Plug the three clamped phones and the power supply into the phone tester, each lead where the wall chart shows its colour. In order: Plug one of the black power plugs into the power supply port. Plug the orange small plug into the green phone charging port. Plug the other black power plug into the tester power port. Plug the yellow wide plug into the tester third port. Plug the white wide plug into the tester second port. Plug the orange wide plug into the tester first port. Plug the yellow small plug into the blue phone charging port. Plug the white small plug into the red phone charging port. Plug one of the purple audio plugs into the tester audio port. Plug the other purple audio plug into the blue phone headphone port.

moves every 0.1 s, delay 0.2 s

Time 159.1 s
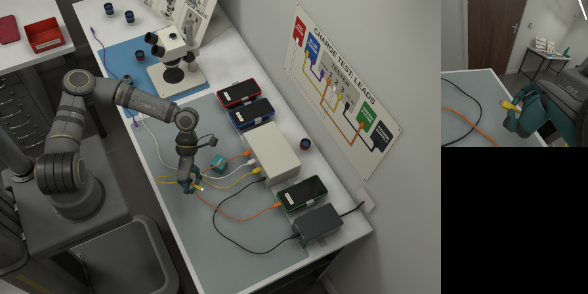C561 R483801382535590474447497415003t515527590i516548592m505538553e403744432

B500508500
B500520500
B500529500
B500526500
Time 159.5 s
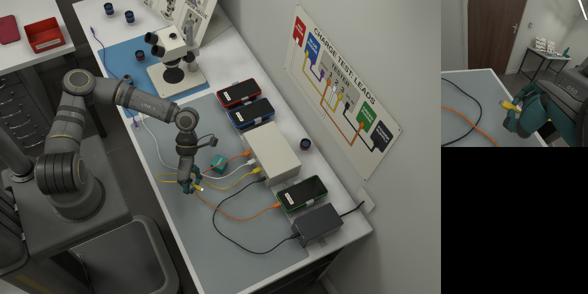C561 R483801383535590475447497415003t515527590i516548592m505538553e402744435

hold
hold
hold
hold
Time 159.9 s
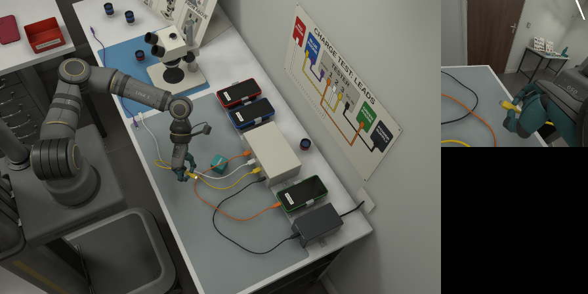C561 R478801391535590474447497415003t515527590i516548592m505538553e399744441

hold
hold
hold
R498499504500499500500
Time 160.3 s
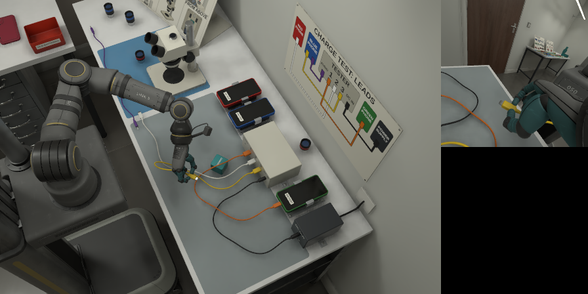C561 R479801391535590474447497415003t515527590i516548592m505538553e399744441

R495499509500498500500
R490499519500495500500
R487499528500492500500
R487500538500487500500
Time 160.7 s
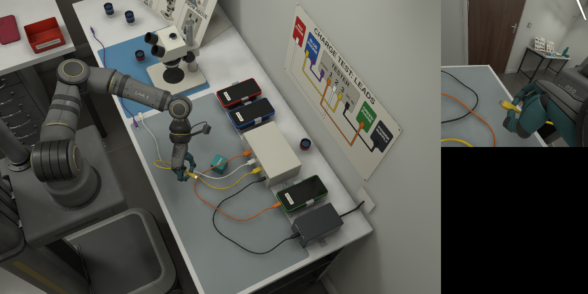C561 R477801393536590475449497414003t515527590i516548592m505538553e396744441

R489501545500483500500
R495503546500479500500
R502505543500477500500t502507497
R508506539500476500500e484505497
